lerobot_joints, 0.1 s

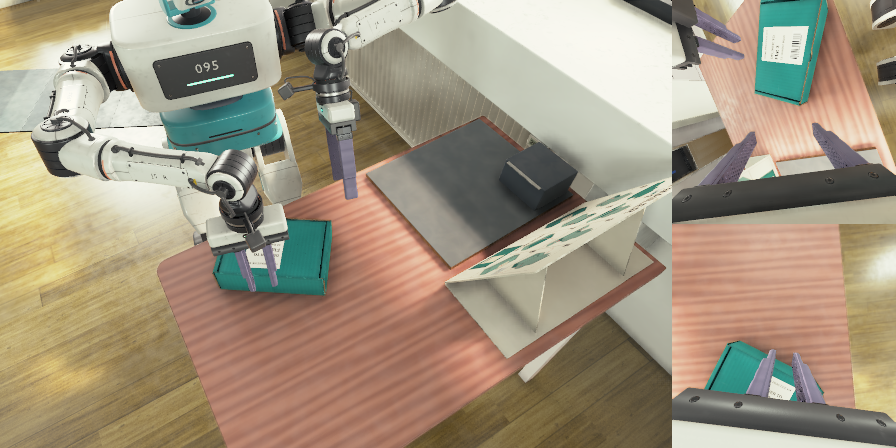R joints 101 6 -94 64 95 -89 62, 565 -13 848, 14 -1 -99, -8 -100 0, 30. L joints 129 55 -108 129 91 -77 -22, 443 198 916, 46 -4 -89, -88 7 -46, 103. Torso joints 205. Base. Camera 1029 -5 1608, -57 18 -80, 33 94 -3
{"right_j1.pos": 101.4, "right_j2.pos": 6.0, "right_j3.pos": -94.4, "right_j4.pos": 64.1, "right_j5.pos": 94.6, "right_j6.pos": -88.5, "right_j7.pos": 62.3, "right_grip.pos": 24, "left_j1.pos": 129.3, "left_j2.pos": 55.0, "left_j3.pos": -108.5, "left_j4.pos": 128.9, "left_j5.pos": 90.6, "left_j6.pos": -76.6, "left_j7.pos": -21.6, "left_grip.pos": 80, "t1.pos": 205.5, "forward.pos": 0.0, "left.pos": 0.0, "turn_left.pos": 0.0}

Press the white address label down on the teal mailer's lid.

{"right_j1.pos": 101.3, "right_j2.pos": 5.3, "right_j3.pos": -94.4, "right_j4.pos": 63.1, "right_j5.pos": 94.5, "right_j6.pos": -88.3, "right_j7.pos": 62.0, "right_grip.pos": 24, "left_j1.pos": 130.2, "left_j2.pos": 55.1, "left_j3.pos": -109.3, "left_j4.pos": 128.5, "left_j5.pos": 91.4, "left_j6.pos": -76.9, "left_j7.pos": -22.7, "left_grip.pos": 100, "t1.pos": 205.1, "forward.pos": -0.1, "left.pos": -0.1, "turn_left.pos": 0.0}
